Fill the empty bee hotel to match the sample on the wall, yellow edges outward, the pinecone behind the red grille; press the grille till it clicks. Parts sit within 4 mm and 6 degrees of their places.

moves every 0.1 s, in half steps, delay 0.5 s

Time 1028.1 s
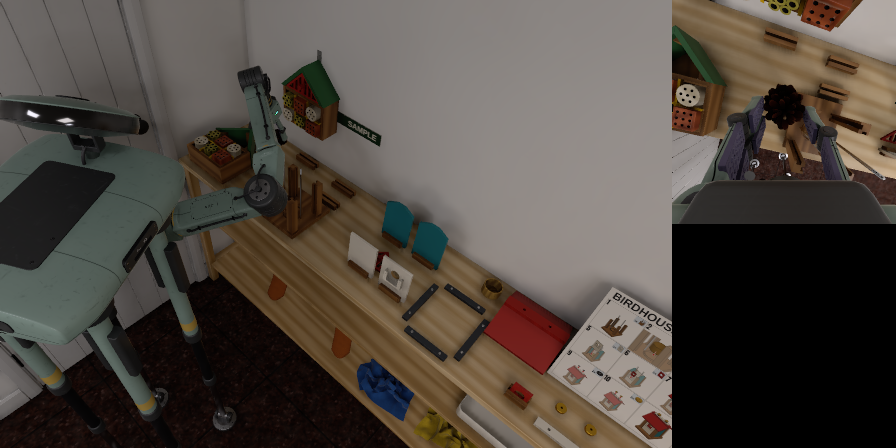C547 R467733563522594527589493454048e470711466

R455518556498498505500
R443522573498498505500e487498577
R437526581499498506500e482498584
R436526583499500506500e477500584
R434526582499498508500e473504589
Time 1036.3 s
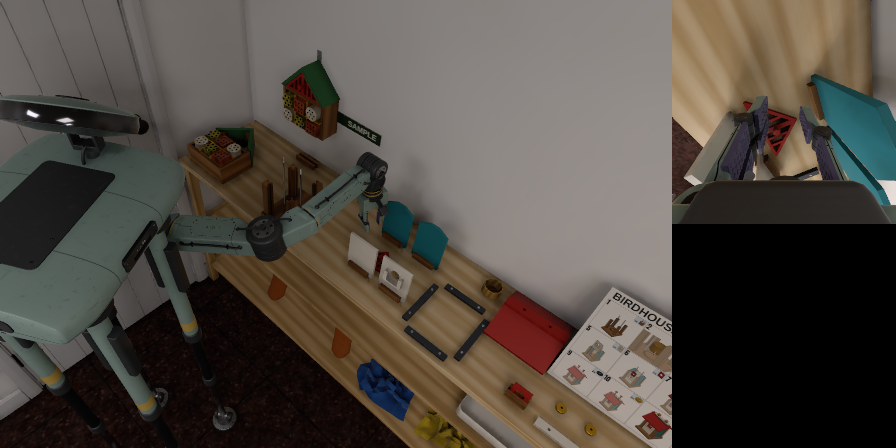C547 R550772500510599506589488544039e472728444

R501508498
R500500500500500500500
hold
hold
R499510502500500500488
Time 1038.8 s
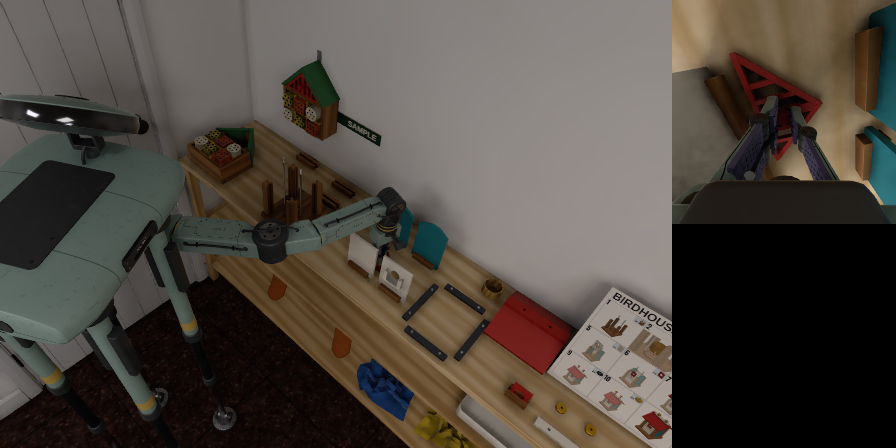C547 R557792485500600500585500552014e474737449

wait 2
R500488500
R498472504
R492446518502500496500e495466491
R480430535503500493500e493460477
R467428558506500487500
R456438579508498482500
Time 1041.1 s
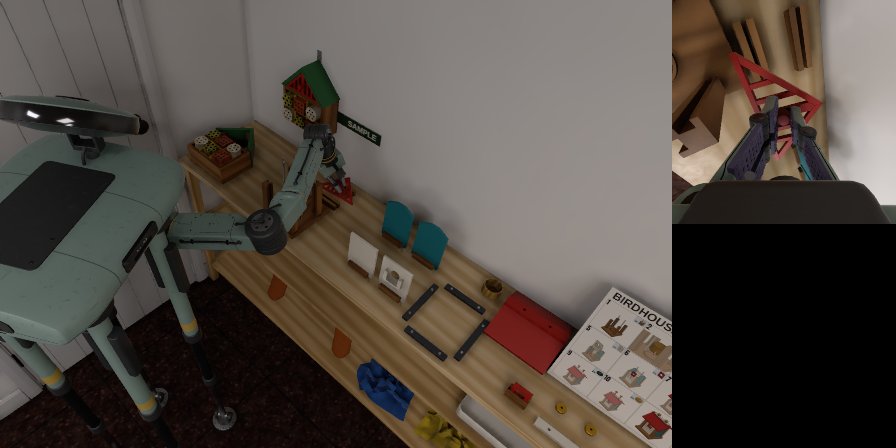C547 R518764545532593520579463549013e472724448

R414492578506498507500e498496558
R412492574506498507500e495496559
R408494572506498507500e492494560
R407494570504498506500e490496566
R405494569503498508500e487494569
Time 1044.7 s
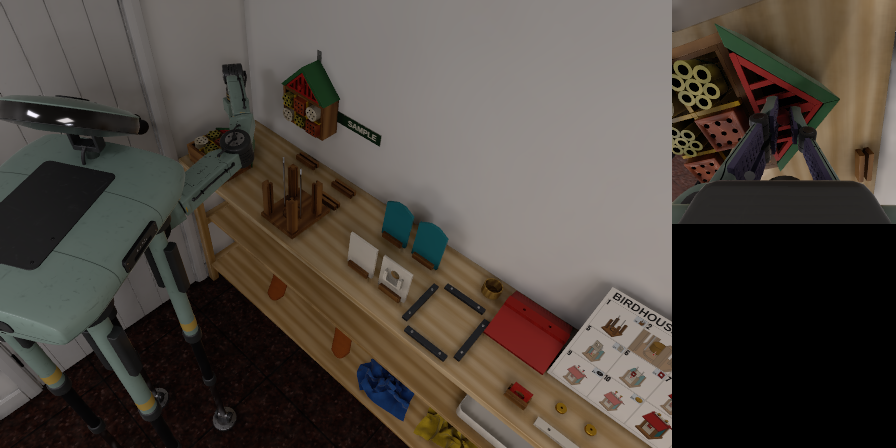C547 R424774619500600500585500553013e440726531

R498518499
R500510500
R500500500
R500494500
R500492500
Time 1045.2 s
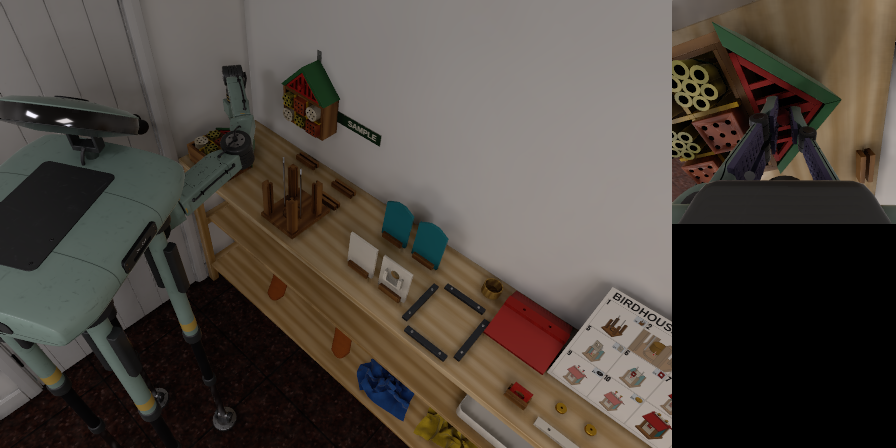C547 R424774619500600501585500553013e441727531

hold
hold
R500492500502500501510
hold
hold
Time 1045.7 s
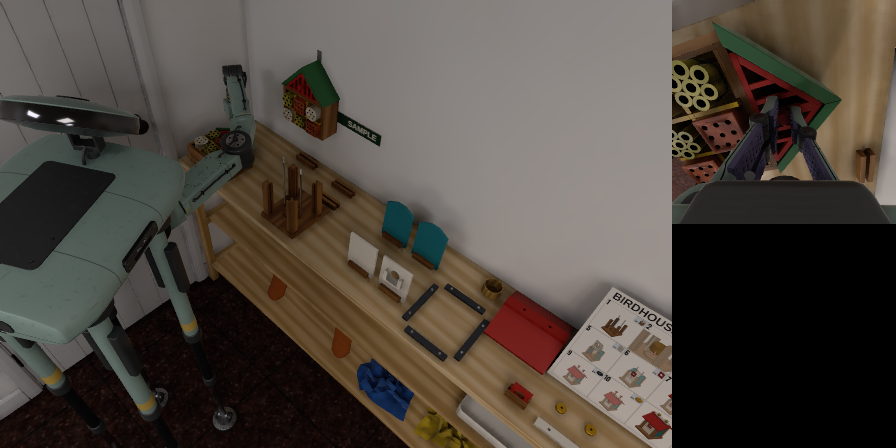C547 R424774619500600500585500553013e441727531

hold
hold
hold
hold
hold
R499488497
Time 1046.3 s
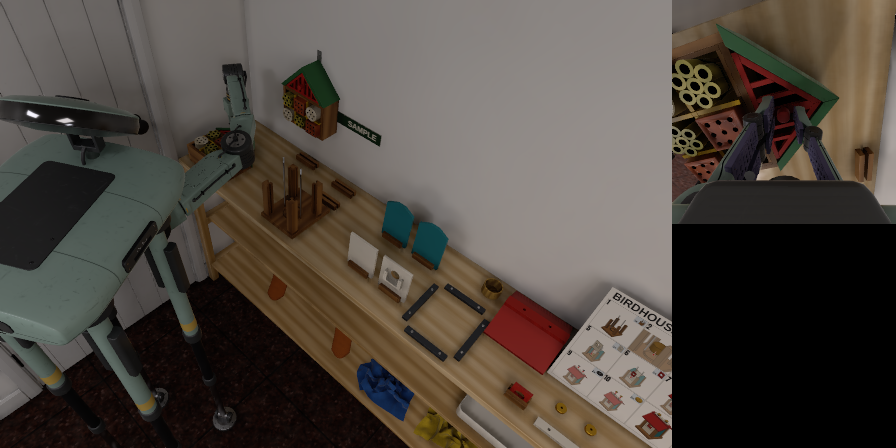C547 R424773619499600501585500553023e441726531

R497470492501500498500e501476492
R494448475508500497500
R489436456515500496540
R486432439520500496540
R485434432520500496540
R484436429520500496540e551464422
R482436428521500496540e544464423
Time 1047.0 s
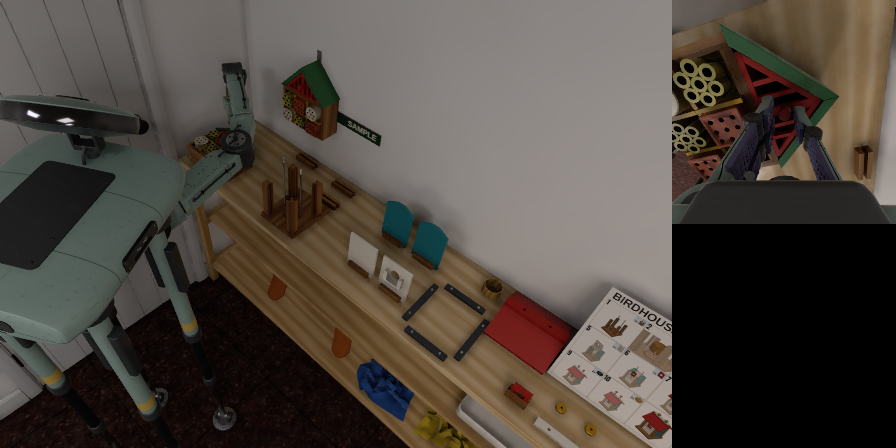C547 R424770618500600501585500553024e441724530

R481438430521500496533e536466424
R482442433520500496500
R487454450515500496500
R492468465510500498500
R496486485
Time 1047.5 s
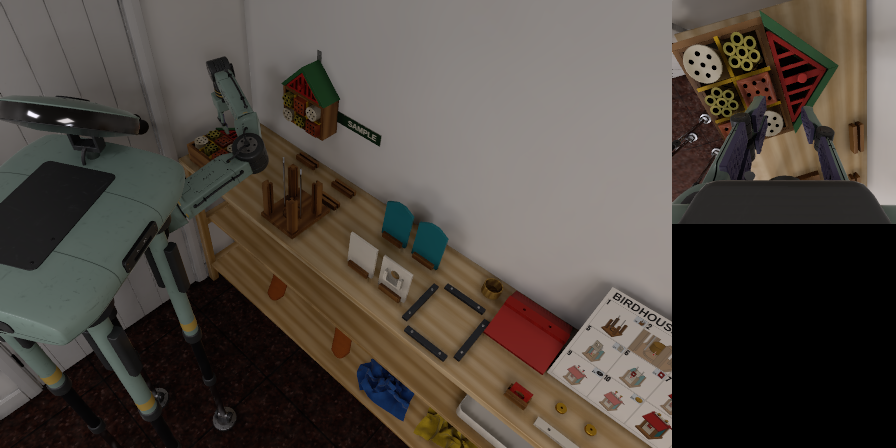C547 R420752602505598519584486552052e457713509

hold
R500500500
hold
hold
hold
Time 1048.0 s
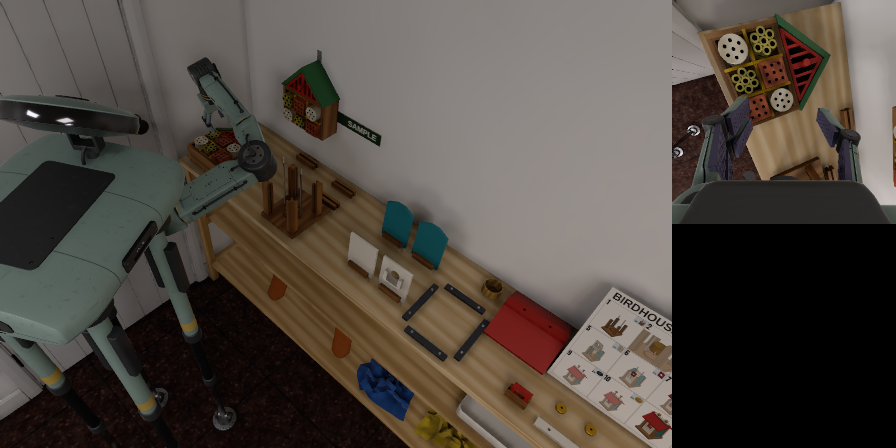C547 R417741589508594533584475549080e461709498

hold
hold
hold
hold
hold
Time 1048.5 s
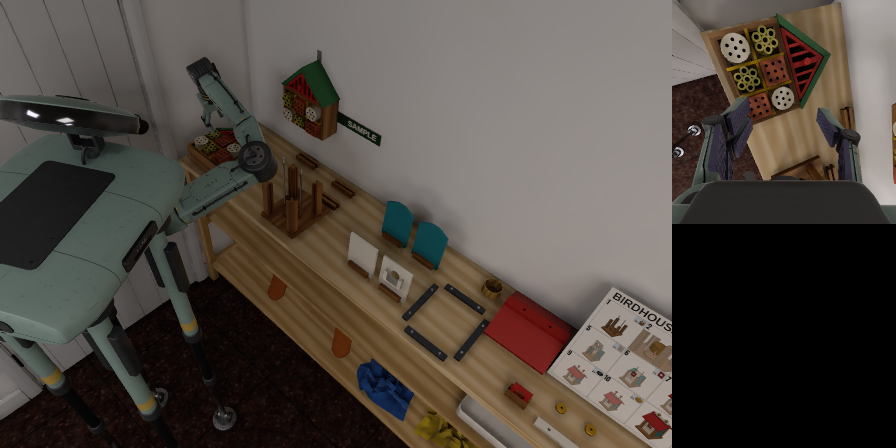C547 R417740588508594533584476549080e461709497

hold
hold
hold
hold
hold
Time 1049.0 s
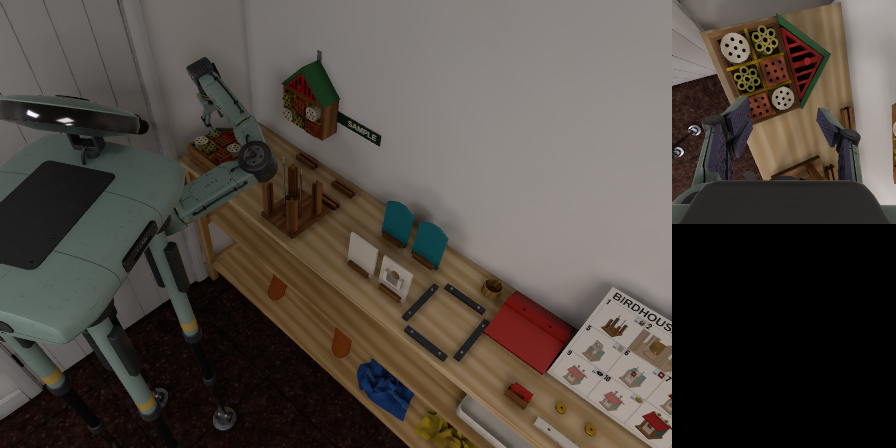C547 R417740588508594533584476549080e461709497

done
